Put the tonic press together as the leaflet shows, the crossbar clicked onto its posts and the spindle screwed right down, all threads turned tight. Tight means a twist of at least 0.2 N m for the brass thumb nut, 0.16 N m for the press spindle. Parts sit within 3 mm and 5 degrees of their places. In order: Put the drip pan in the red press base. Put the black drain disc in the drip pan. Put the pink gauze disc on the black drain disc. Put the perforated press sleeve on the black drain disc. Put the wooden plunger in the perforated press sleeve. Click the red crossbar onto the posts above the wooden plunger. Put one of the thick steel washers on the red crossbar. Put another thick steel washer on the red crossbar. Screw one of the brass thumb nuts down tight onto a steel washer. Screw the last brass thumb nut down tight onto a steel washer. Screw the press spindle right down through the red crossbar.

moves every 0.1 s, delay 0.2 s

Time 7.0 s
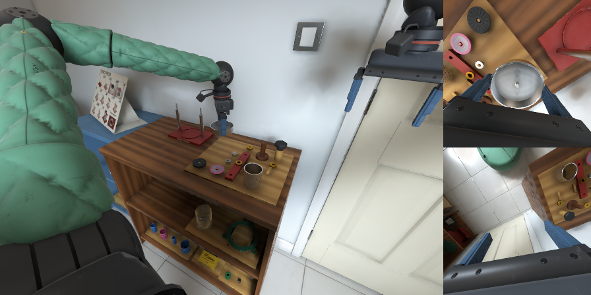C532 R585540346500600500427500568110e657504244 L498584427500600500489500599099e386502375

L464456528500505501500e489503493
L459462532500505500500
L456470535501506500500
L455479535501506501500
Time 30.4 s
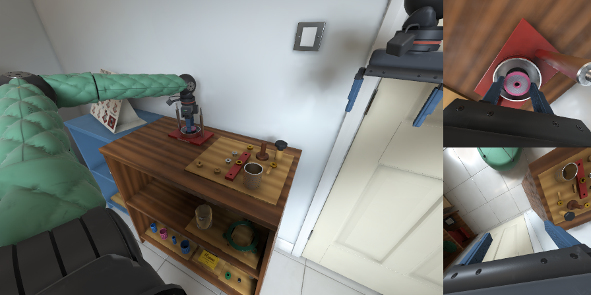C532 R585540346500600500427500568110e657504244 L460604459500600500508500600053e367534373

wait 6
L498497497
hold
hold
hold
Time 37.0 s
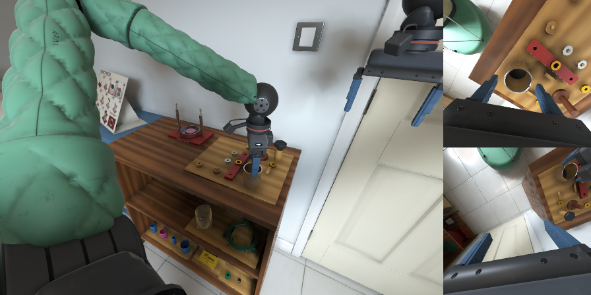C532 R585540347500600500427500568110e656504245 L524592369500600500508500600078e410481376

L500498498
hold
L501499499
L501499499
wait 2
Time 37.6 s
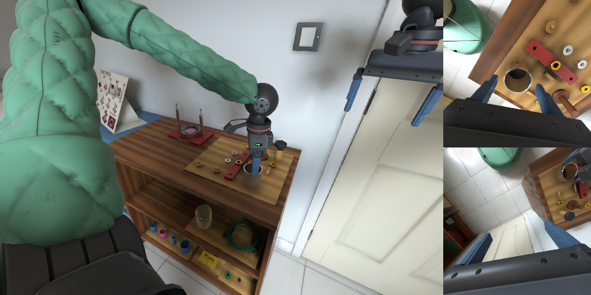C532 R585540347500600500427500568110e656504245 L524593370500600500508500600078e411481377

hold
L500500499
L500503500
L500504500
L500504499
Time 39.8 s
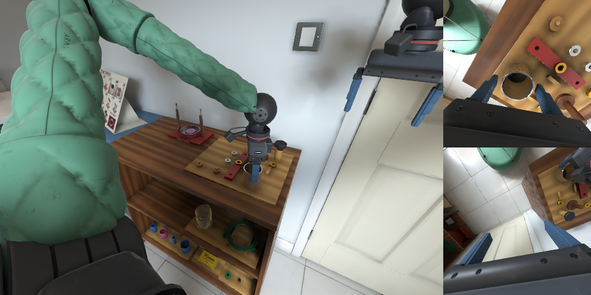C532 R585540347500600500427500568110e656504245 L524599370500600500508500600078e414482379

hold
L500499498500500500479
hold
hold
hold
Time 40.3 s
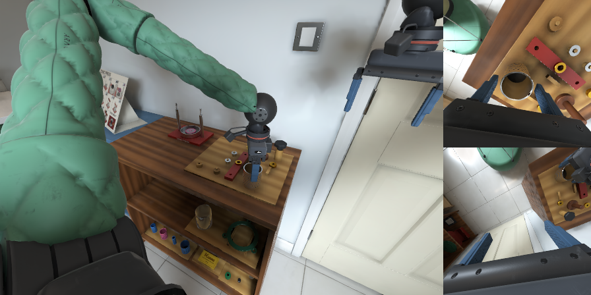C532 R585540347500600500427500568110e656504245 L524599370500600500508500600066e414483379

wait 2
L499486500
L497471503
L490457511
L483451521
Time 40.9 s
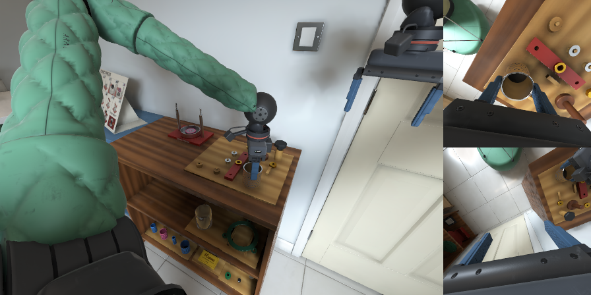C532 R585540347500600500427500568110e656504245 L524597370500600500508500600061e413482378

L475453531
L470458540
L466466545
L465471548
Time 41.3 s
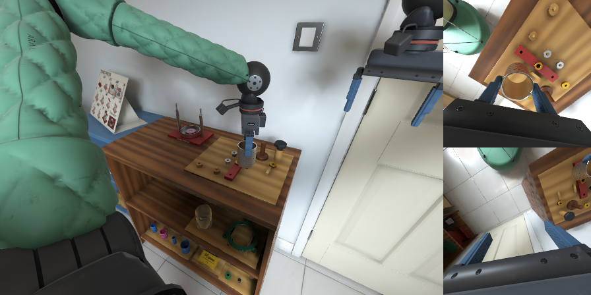C532 R585540347500600500427500568110e656504245 L517579379500600500509500600061e397485372

L464476548
L463478548
L462479550
L462479549
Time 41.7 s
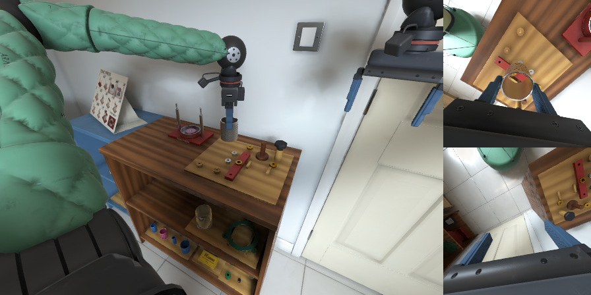C532 R585540347500600500427500568110e657504244 L503566399500600499508501600061e381496369

L462479550
L463479550
L462480550
L462481549
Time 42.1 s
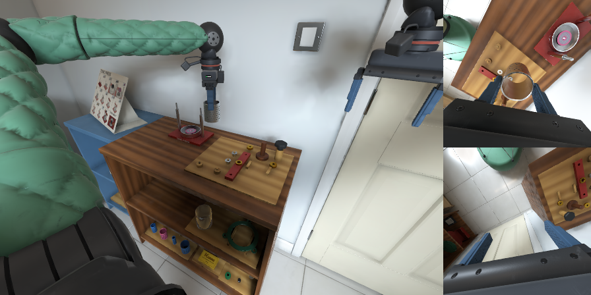C532 R585540347500600500427500568110e657504244 L488558420501600499509501600061e373506367

L461485550
L462493550
L464509546
L471526537
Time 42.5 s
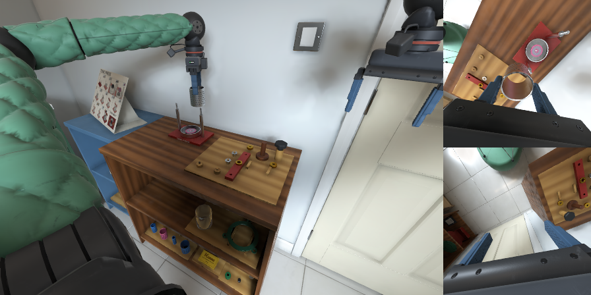C532 R585540347500600500427500568110e657504244 L472551442500600499509501600061e370509367

L481544524
L491556511
L498560501501500500500
L499556498
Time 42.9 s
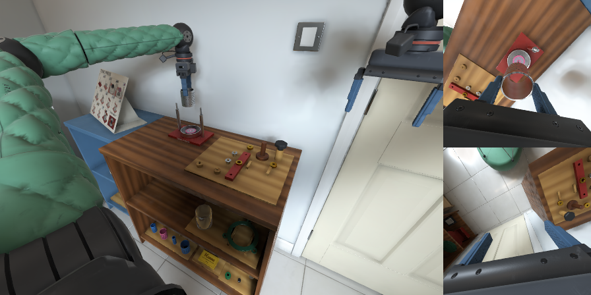C532 R585540347500600500427500568110e657504244 L460561459500600499508501600061e370516370

L499542497
L499527498
L499516498
L499509498
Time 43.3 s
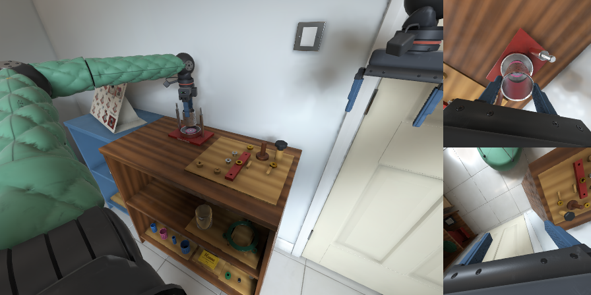C532 R585540346500600500427500568110e657504244 L460585459500600500509500600061e367528371

L499503497
hold
hold
hold
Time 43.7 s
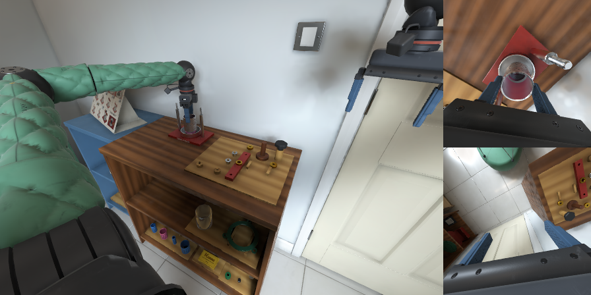C532 R585540346500600500427500568110e657504244 L460591459500600500508500600061e367531372

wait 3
L499499498
L499500497
L499502497
L499503497
L499503498
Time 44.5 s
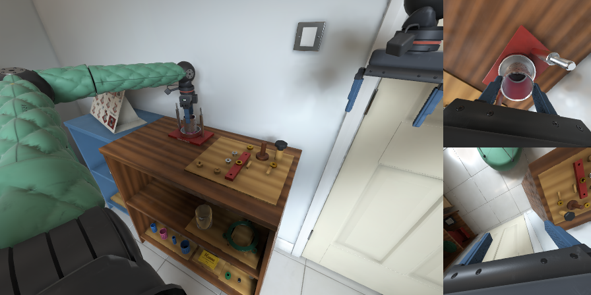C532 R585540346500600500427500568110e657504244 L460591459500600500508500600061e367531372

L499502498
L498502498
L498503498
L499503498
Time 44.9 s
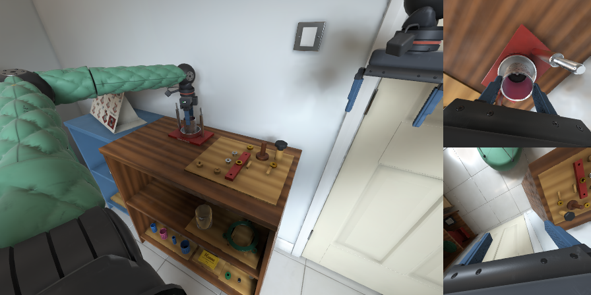C532 R585540346500600500427500568110e657504244 L460594459500600500508500600061e367532372

L499503497
L499501497
L499499498
hold
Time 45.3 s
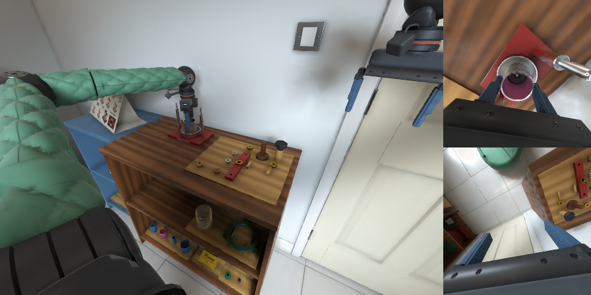C532 R585540346500600500427500568110e657504244 L460596459500600500508500600062e367533372

L499499498
hold
L499499498500500500511
hold
hold
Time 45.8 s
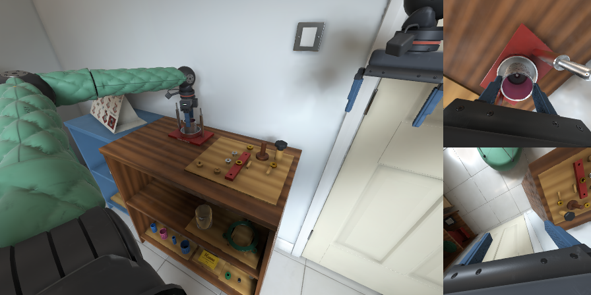C532 R585540347500600500427500568110e657504244 L460596459500600500508500600061e367533373

hold
L499491498
L499480497
L501464496
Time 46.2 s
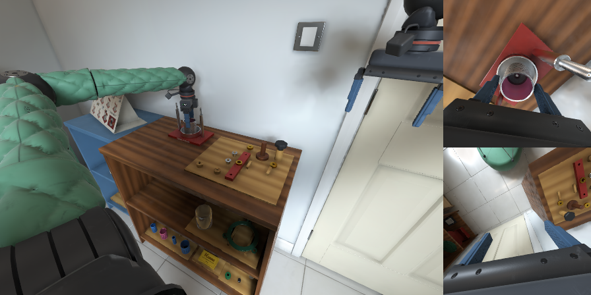C532 R585540346500600500427500568110e657504244 L460596459500600499508501600072e367533372

L504450495
L513445490
L525447482
L536458475500500500464
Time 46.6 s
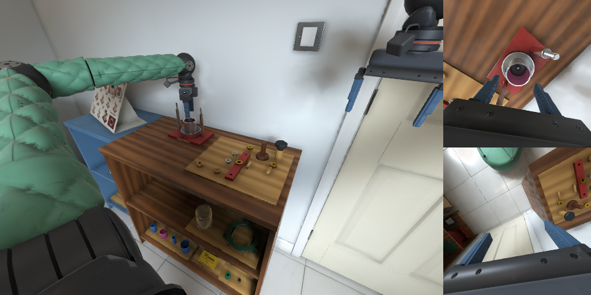C532 R585540346500600500427500568110e658504244 L461580458500600500508500600072e368528371

L544470471
L549481469
L552491467
L552498467
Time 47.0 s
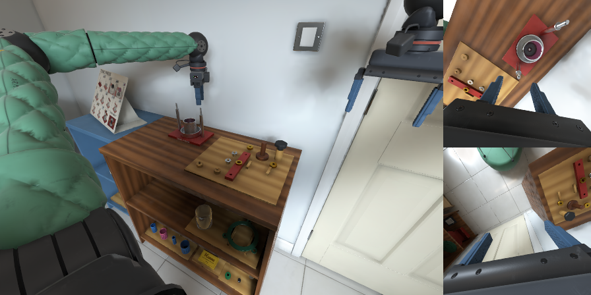C532 R585540347500600500427500568110e657504244 L478565448500600500508500600047e374511371

L553501466
L553504466
L554505465
L552507467
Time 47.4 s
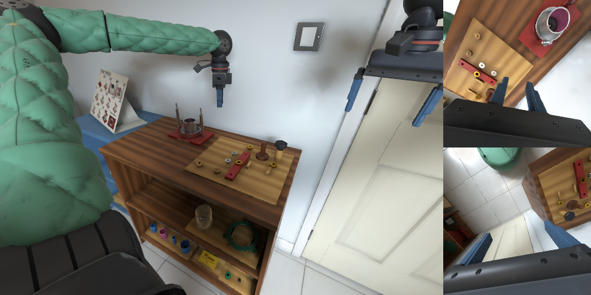C532 R585540347500600500427500568110e657504244 L500564434500600500508500600036e387498374

L552510467
L551516467
L549521469
L542529473
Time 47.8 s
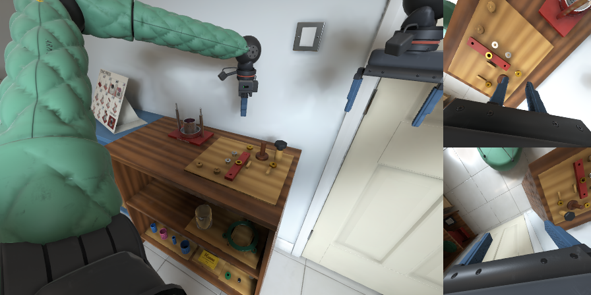C532 R585540347500600500427500568110e657504244 L522569420499600500508500600036e404487377

L534537478
L521536486
L510528493
L503519496
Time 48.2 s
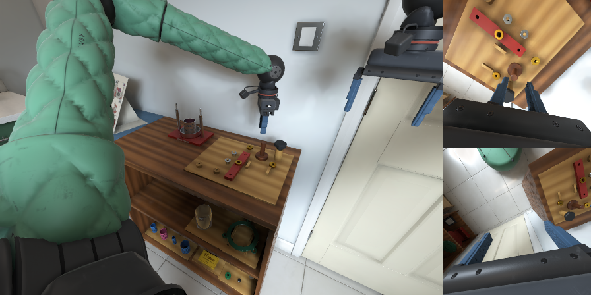C532 R585540347500600500427500568110e656504245 L539583410499600500508500600036e422482381

L500511498501500500500
L500505499
hold
hold
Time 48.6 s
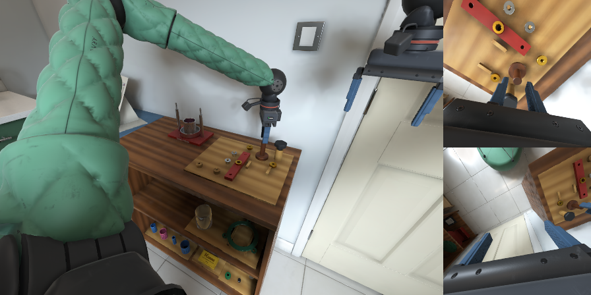C532 R584540347500600500427500568110e656503244 L540591408500600500508500600036e427484384

hold
hold
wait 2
L499500499
L499501499
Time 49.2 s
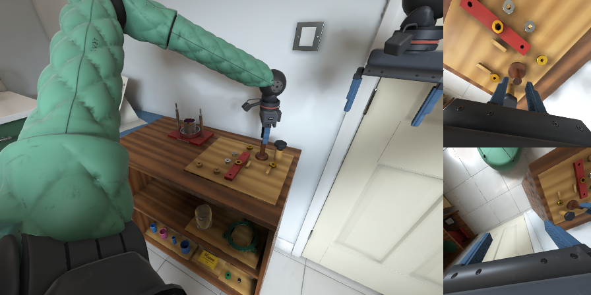C532 R585540347500600500427500568110e656504244 L540591409500600500508500600036e427484384

L500502499
L500502499
L500502499e509502503
L500502498e509502503
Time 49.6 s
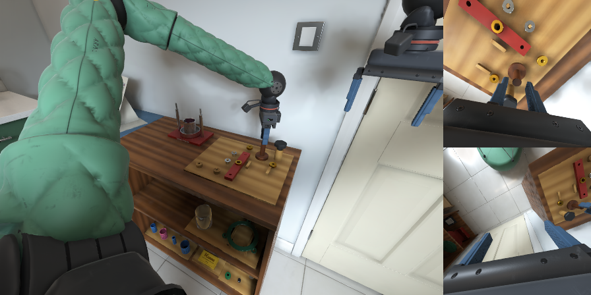C532 R585540347500600500427500568110e656504244 L540592409500600500508500600036e427484384

L500502498e508503504
L500503499e508504505
L500504499e508504505
L500504499
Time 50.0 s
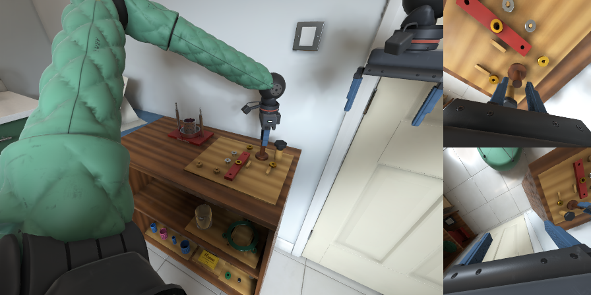C532 R585540347500600500427500568110e656504244 L540594409500600500508500600036e428484384

L500503499
L499502499
L499501498
hold
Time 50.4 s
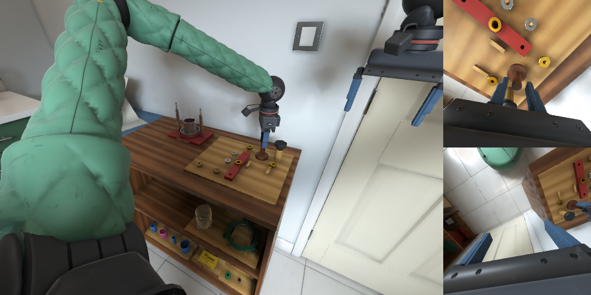C532 R585540347500600500427500568110e656504244 L540596409500600500508500600036e429485385

hold
L500498499
L500498499500500500478
hold
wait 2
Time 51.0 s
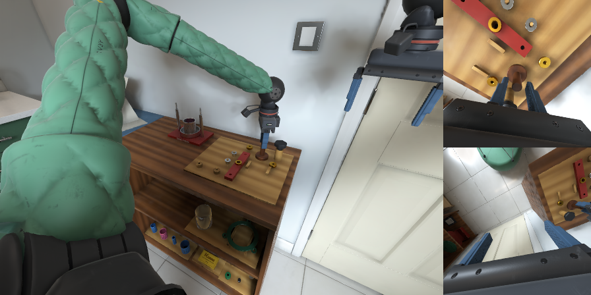C532 R585540347500600500427500568110e656503244 L540597409500600500508500600036e429485385

hold
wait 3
L500485499
L499471500
L494455502
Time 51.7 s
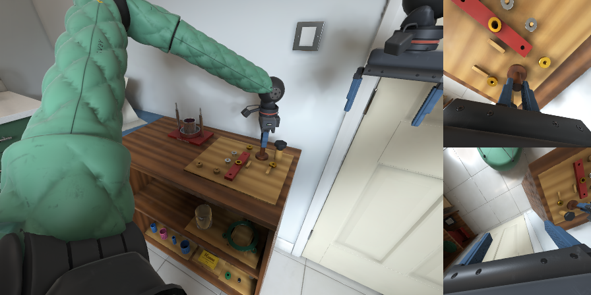C532 R585540347500600500427500568110e656504244 L540597409500600500508500600019e429485385

L486445506
L476441513
L467446518
L460456524
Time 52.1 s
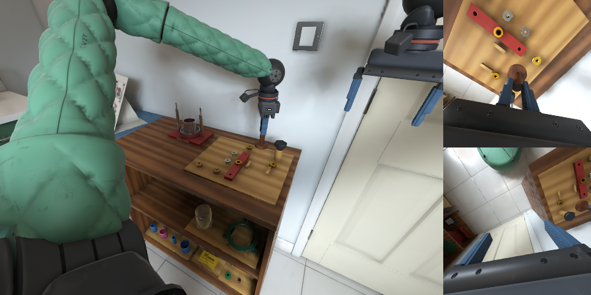C532 R584540346500600500427500568110e656503244 L537580411500600500508500600019e421482381

L455463527
L450469529
L449474529
L446477532
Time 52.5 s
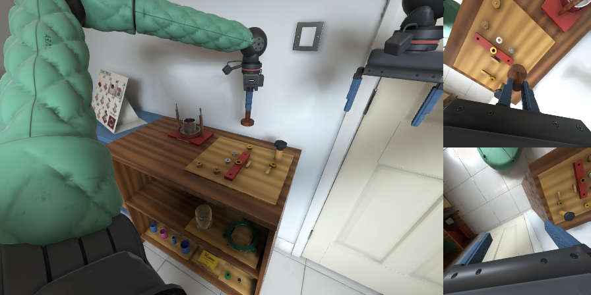C532 R585540347500600500427500568110e656504245 L521561421500600500508500600019e404484376

L445481532
L444485533
L444488533e478520497
L444494533e480520497
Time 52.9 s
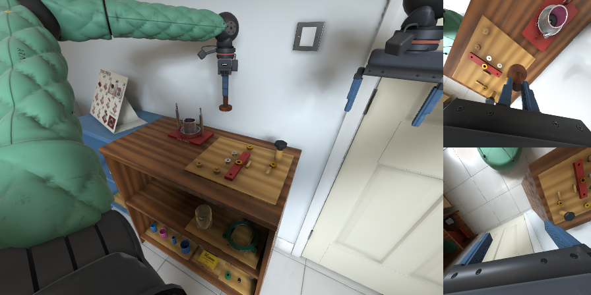C532 R585540347500600500427500568110e657504244 L499551434500600500509500600019e388493372

L445500532
L447512531
L451525529
L462539521
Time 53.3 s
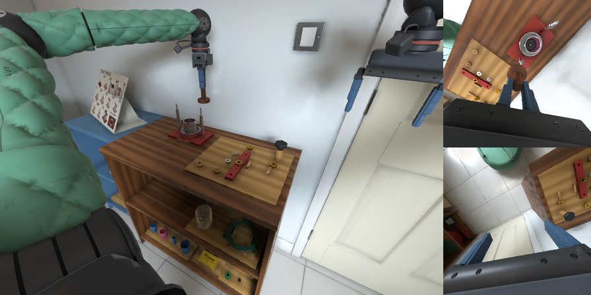C532 R585540347500600500427500568110e657504244 L476549449501600500509500600019e377504370

L476546513
L489540505
L496529500500500500500
L499516498
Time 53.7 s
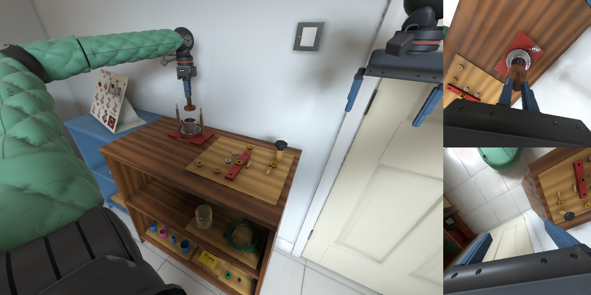C532 R585540347500600500427500568110e657504244 L460564459500600500508500600019e369519370

L499509498
hold
hold
hold
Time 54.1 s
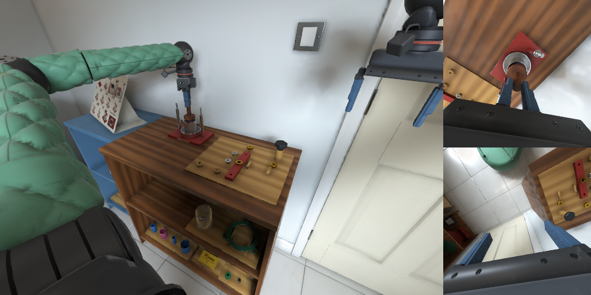C532 R585540346500600500427500568110e657504244 L459574459500600500508500600019e368525371

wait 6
L499498497
hold
hold
hold
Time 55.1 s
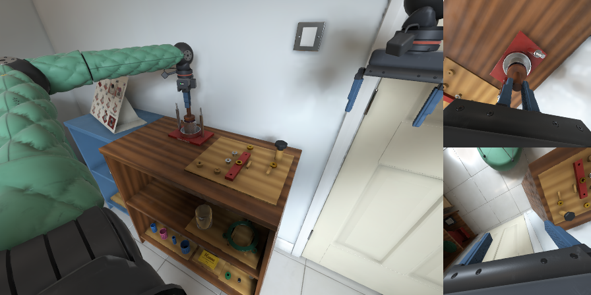C532 R585540346500600500427500568110e657504244 L459574459500600500508500600019e368525371

L499501498
L498505498
L498508498
L499508498
L499511498
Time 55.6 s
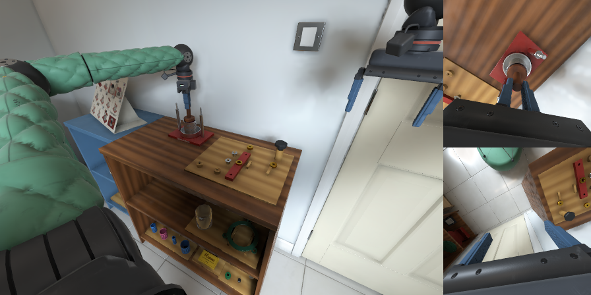C532 R585540346500600500427500568110e657504244 L459576459500600500508500600019e367526371

L499513498
L499515498
L499514498
L499514498
